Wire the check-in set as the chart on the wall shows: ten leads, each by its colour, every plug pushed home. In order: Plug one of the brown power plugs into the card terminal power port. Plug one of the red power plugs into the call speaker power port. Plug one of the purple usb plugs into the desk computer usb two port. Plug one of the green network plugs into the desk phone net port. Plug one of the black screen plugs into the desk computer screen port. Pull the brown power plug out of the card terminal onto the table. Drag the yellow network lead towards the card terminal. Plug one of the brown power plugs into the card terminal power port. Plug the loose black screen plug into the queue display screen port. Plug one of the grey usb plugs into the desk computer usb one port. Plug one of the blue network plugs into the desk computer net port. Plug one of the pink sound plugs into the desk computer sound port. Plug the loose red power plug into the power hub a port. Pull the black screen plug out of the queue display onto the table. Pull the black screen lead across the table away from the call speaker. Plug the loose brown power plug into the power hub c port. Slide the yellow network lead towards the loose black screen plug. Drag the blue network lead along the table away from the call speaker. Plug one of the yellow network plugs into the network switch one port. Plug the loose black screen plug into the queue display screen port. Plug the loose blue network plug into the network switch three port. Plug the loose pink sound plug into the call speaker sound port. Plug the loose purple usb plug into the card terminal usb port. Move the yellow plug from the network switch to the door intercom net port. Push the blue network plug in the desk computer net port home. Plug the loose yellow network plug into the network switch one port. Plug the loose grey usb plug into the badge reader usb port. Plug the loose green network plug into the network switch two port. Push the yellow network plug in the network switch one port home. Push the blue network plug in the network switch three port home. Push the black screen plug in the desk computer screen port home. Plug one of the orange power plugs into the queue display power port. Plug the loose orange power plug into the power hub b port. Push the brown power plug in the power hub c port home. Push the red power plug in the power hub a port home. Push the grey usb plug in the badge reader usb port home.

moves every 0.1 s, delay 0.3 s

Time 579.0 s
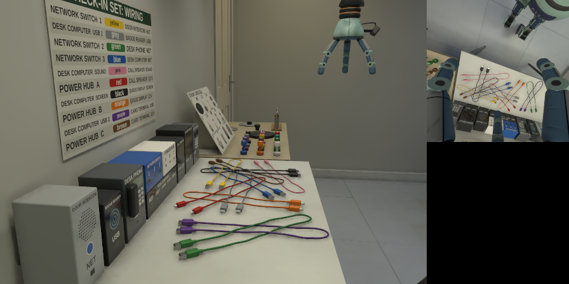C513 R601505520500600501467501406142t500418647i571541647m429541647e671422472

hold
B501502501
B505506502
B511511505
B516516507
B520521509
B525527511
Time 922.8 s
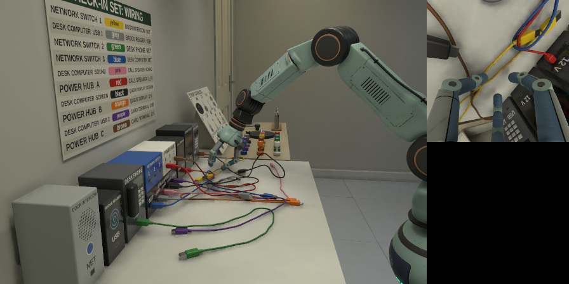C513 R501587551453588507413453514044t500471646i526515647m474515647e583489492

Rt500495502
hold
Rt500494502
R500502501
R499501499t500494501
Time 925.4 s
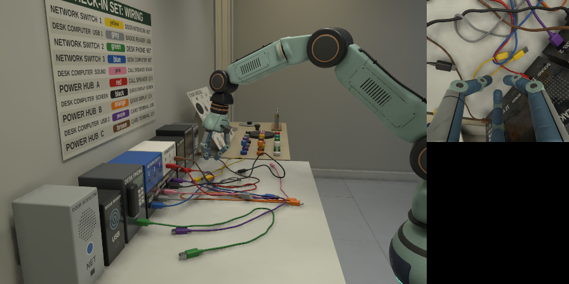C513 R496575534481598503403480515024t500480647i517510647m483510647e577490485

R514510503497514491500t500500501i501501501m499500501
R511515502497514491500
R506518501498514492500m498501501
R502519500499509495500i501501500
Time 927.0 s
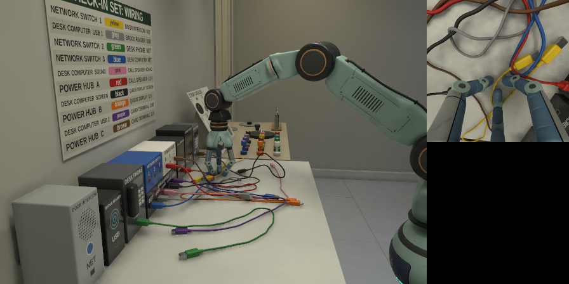C513 R504591535500600500411500546017t500484647i514509647m485508647e571499489

Rt500506500i495497500
Rt500507499i495497499m505497499
Rt500508499i494496499m506496499
Rt500504499i493496499m507496499
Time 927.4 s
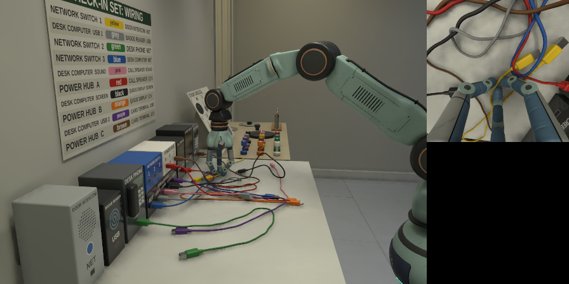C513 R504590535500600500411500546008t500490648i511506648m489506648e571498489

Rt500503498i497498498m505497498
Rt500509496i491495495m509495495
Rt500514494i486492492m514492492
Rt500516492i483490490m517491490
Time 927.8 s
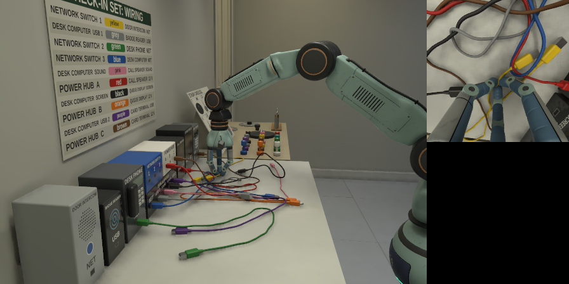C513 R504590535500600500411500546005t500491649i510505649m490505649e572498489

hold
R500503500
hold
R501503499
hold
Rm516490490
R501502500
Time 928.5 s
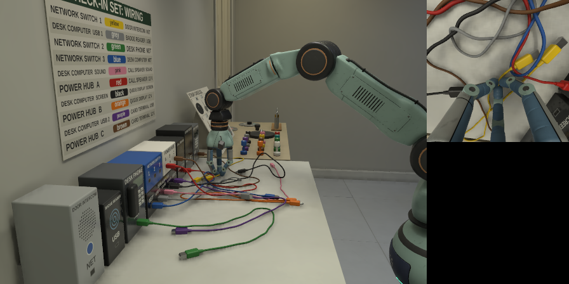C513 R504590535500600500411500546004t500493648i509506648m491506648e572498489

R501501500
R500498500
R500495500
R500492500
R500491500
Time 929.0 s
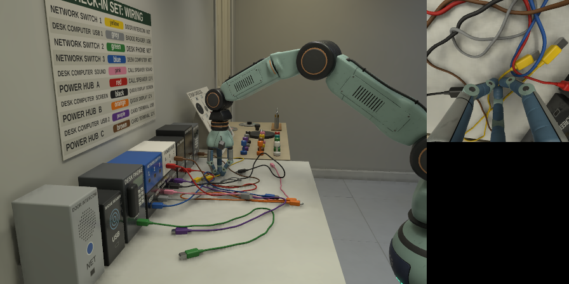C513 R504590535500600500411500546003t500493648i509506648m491506648e572498489

R500492500
R500494500
R500496500
hold
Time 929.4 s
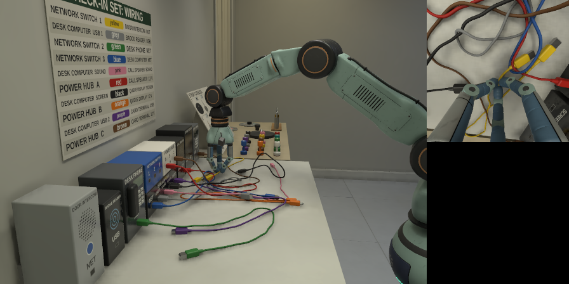C513 R504586535500600500411500546003t500493648i509506648m491506648e572497489

hold
hold
R499496499503500498500t500517490i480488487m519488487
R499492498506500496500m520488487
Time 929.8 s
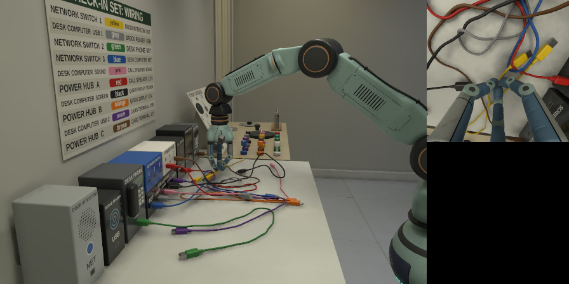C513 R504586535500600500411500546003t500493648i509506648m491506648e573497488

R498488496508500496500t500518490
R496486495508500496500
R494485493508500496500
R493484491508499496500
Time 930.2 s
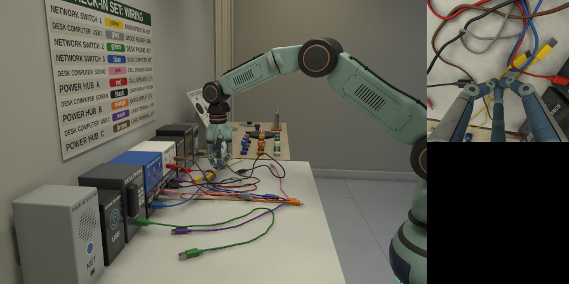C513 R504582534504600507411500546001t500494648i509506648m494505647e572496486

R493485490508499496500
R493486489508500495500
R492489490508500495500i480489487
R493492490508500496500
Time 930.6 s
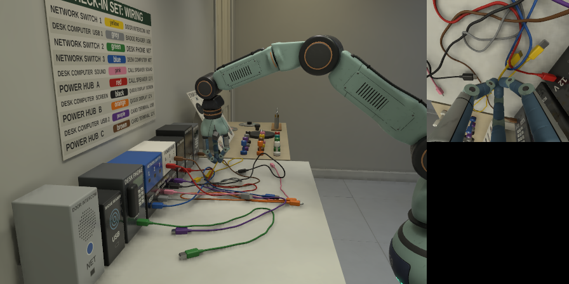C513 R501576531510598519411500546000t500493649i508505648m497506646e571495481

R494495491508500496500
R495496493507500496500
R497498496504500498500
hold
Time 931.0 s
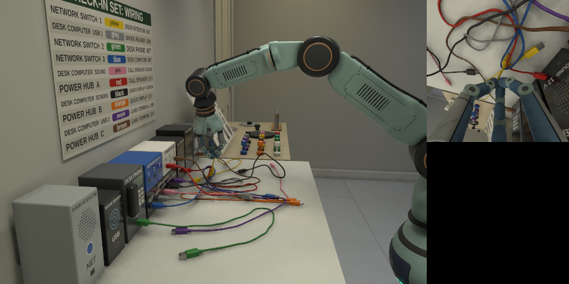C513 R498572527516594531411500546000t500493649i508504648m498507646e568496477

hold
R500500500
hold
R502499500
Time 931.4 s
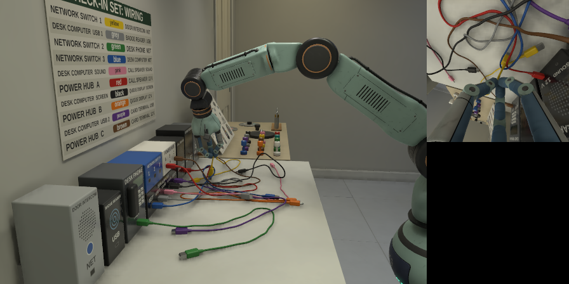C513 R498571526518592534411500546000t500493649i508504648m498507645e567497476

R504497500
R505495500
R505494500
R505493500
R505491501
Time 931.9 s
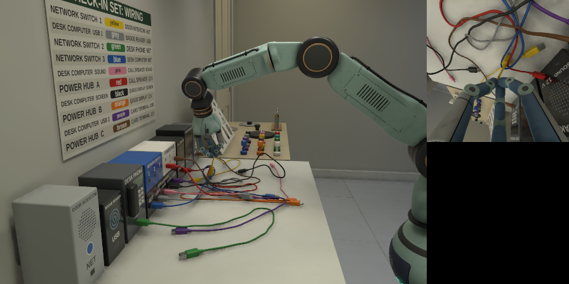C513 R499570526518592534411500546000t500493649i508504648m498507645e568495475

R504492501
R503493501
R502494501
R502495501
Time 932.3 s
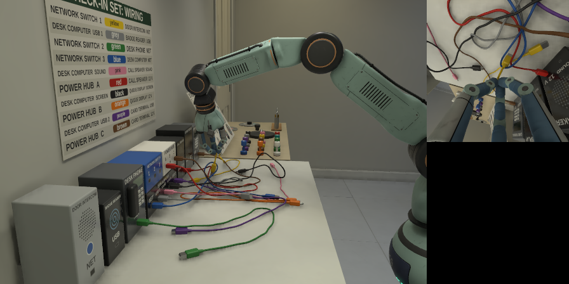C513 R501567527518592534411500546000t500493649i508504648m498507645e570493475

R501497500
R500499500
hold
hold
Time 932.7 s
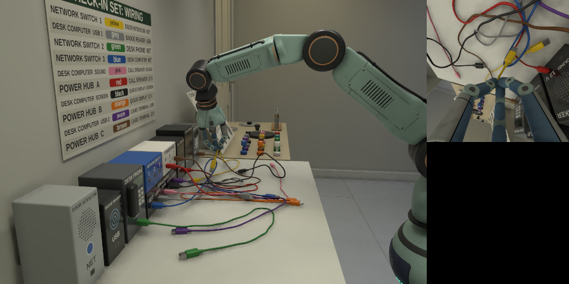C513 R502565527518592534411500546000t500493649i508504648m498507645e571492475

R503499499
R507498498499499500500
R510496498
R511495497498500501500
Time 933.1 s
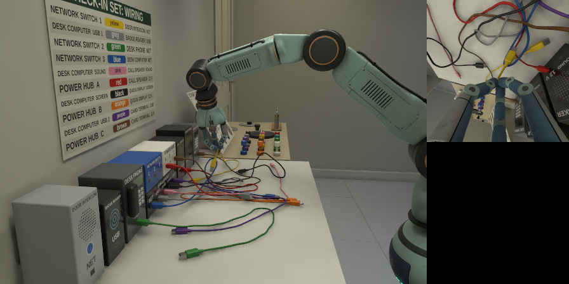C513 R502565527518592534411500546000t500493649i508504648m498507645e571492475

R512493495498500501500m512487490
R512491493498499500500
R511489490498499500500
R509488489
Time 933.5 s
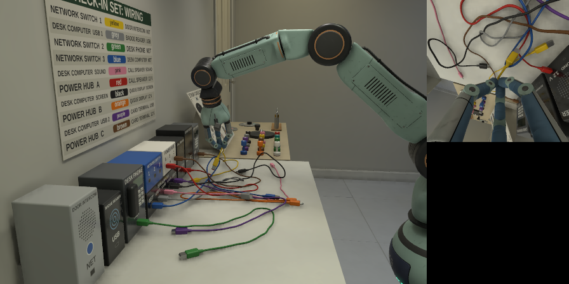C513 R506563526517593532411500545000t500493649i508504648m498507645e576487473

R507488487499499501500
R504489485498499501500
R501490481497499501500
R498493477495498501500
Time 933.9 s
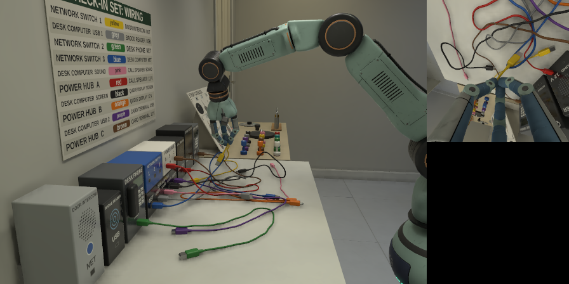C513 R511558521516594531410501544000t500493649i508504648m498507645e581482471

R496494471495498501500
R495496466495498501500
R494497462495498502500
R493499462495498502500
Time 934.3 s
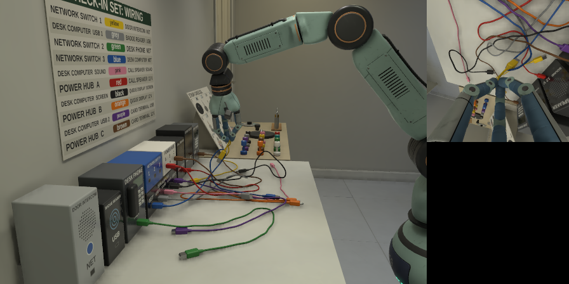C513 R511554512513596526409501541000t500493649i508504648m498507645e584479468

R492501462495498502500
R491503462495498502500
R491505461495497502500
R491507461495497502500
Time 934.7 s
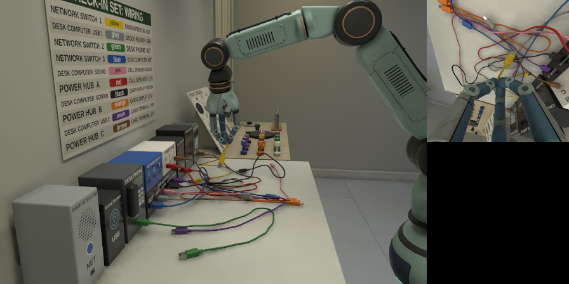C513 R507554493509598519408501538000t500493649i508504648m498507645e585477463

R491510462495498502500
R491513465495498502500
R491517467494498502500
R492521470495498502500
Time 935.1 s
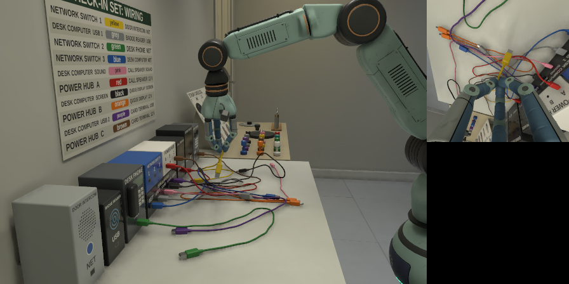C513 R503556478506599514406501535000t500493649i508504648m498507645e584478459

R494524476495498502500
R495525483495497502500
R497524490495497502500
R498522495495498502500
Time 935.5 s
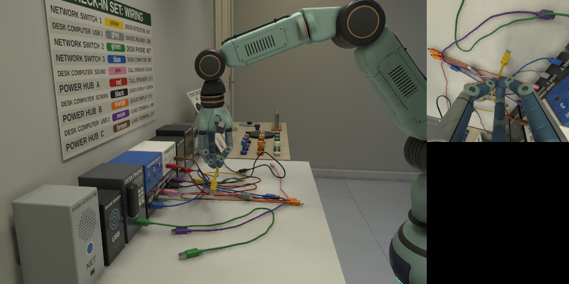C513 R499564464503600507405501532000t500493649i508504648m498507645e581480457

R500519500
R501519504
R502519506
R502518507
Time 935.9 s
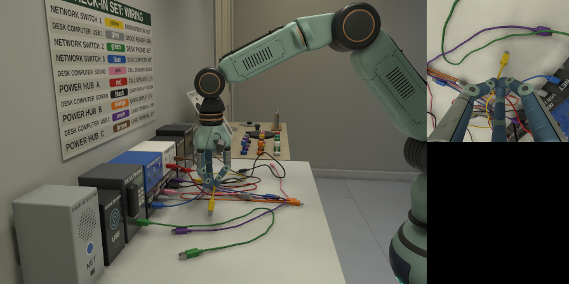C513 R498575460501600500404500528000t500493649i508504648m498507645e579481457

R503516508
R503515508
R502513508
R502511507
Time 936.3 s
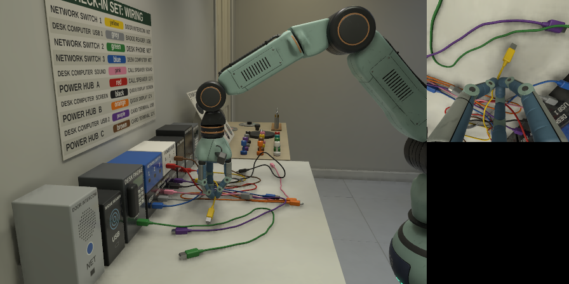C513 R499583463500600500404500528000t500493649i508504648m498507645e577483459

R502509506
R502507504t500518490m512489490
R501504502t500511493i487493491m506493494
Rt500497497i500500497m494500499
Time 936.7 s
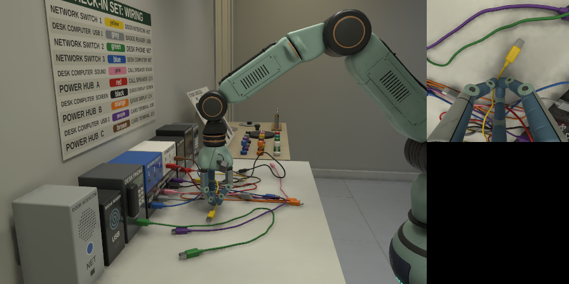C513 R500589466500600500404500528000t500493649i508504648m498507645e576484460

Rt500488498i509506499m486505501
Rt500486499i510507500m484506503
Rt500488500i510507501m484504503
Rt500496500i504503500m493501501
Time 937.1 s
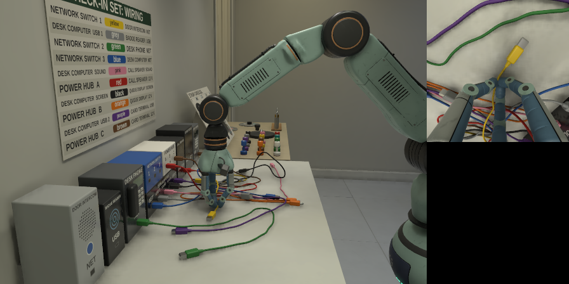C513 R500590466500600500404500528003t500490647i509504646m497506644e575484460

Rm498499500
hold
Rt500501500m501500500
Rm501500500
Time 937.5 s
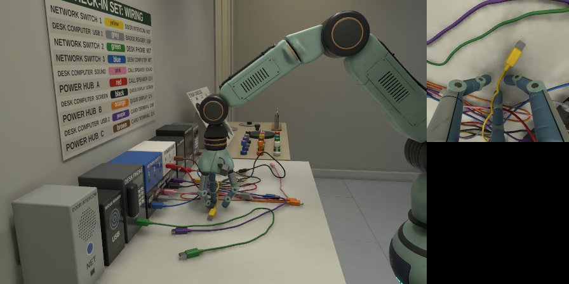C513 R500590466500600500404500528029t500478647i519511647m481511647e575484460

hold
hold
R500498500
R500495500
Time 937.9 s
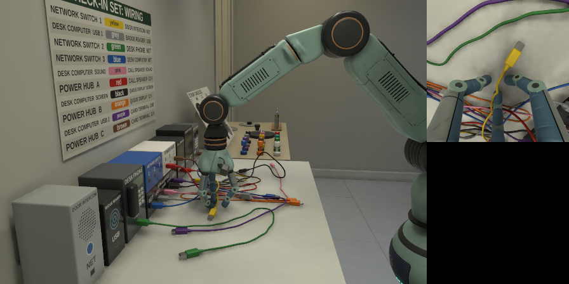C513 R500590466500600500404500528027t500479647i518511646m482511647e575484460

R500489500
R500484500
R500478500
R500474500
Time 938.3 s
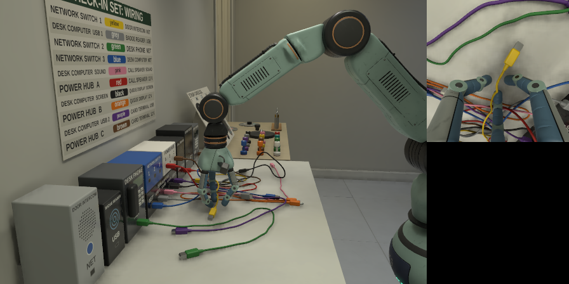C513 R500587466500600500404500528027t500479647i518511646m482511647e576484460

R500474500
R500478500
R499487500
hold
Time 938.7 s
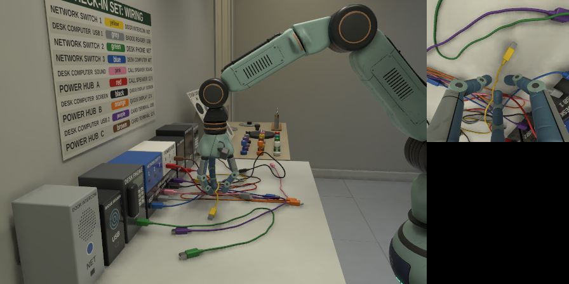C513 R500577466500600500404500528027t500479647i518511646m482511647e580481460

hold
hold
R503495508500499502500t500496500i503502500m497502500
R506489517500498504500
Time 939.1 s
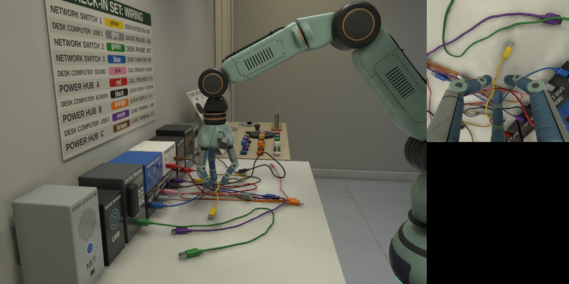C513 R500573466500600500404500528027t500479647i518511646m482511647e581480459

R509485526501497504500i503501500
R509485533501497504500
R510487539501498504500
R510489545501498504500
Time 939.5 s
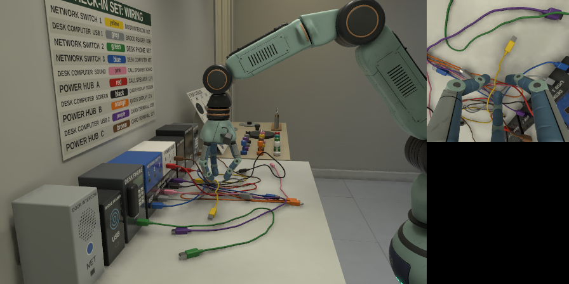C513 R502569473496600501403496526033t500475647i521513646m479512647e586477461

R509492549501498504500
R507495550501498504500
R505497550501498504500
R503500550502498504500
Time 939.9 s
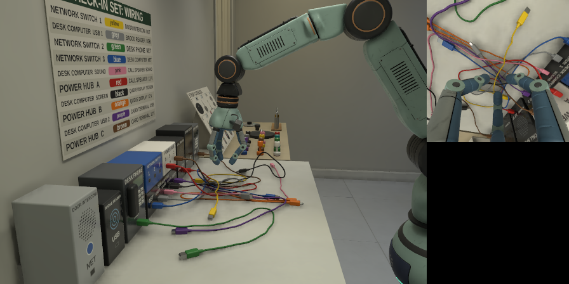C513 R506565492489599501403490522034t500475647i522512646m479512647e591474465

R500504549502498504500
R497507545501498504500
R496509539501498504500
R495509533502498504500
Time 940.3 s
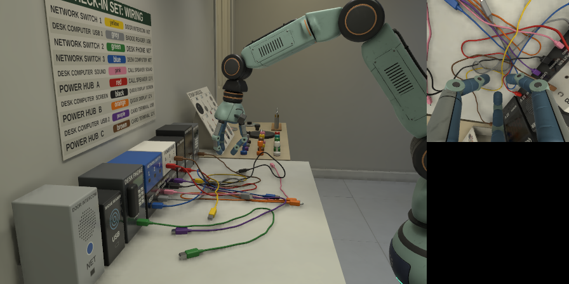C513 R508564514483599502403483519034t500475647i522512646m479512647e590476472

R494509526502498504500
R494509519501498504500
R496505510
R499501503501500501500
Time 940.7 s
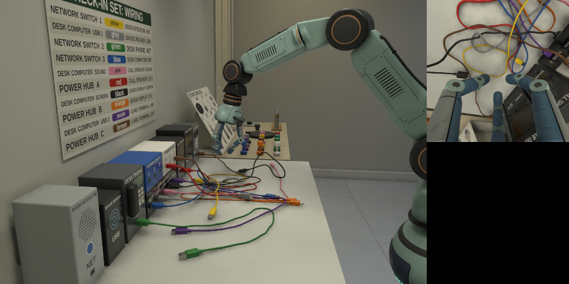C513 R505568529478597503404478515034t500475647i522512646m479512647e586480479

hold
R500500499
hold
hold
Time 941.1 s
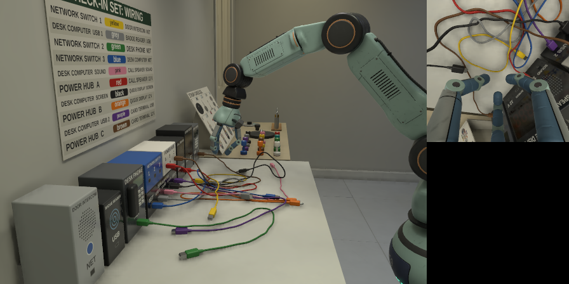C513 R504569532476597504404475514034t500475647i522512646m479512647e586481481

R499500499501510501500t500488500i510506500m489506500
R499501498502521501500t500477500i520512500m480512500
R499502497502524501500
R498502496502524502500
R498502497502525502500
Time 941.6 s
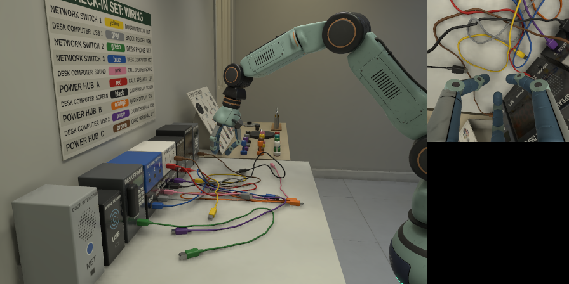C513 R504570532475597507406474524046t500468647i526515647m474515647e586480479

R498502496503525501500
R498503496503524501500m499500500
R497503496502524502500
R497504497502524502500
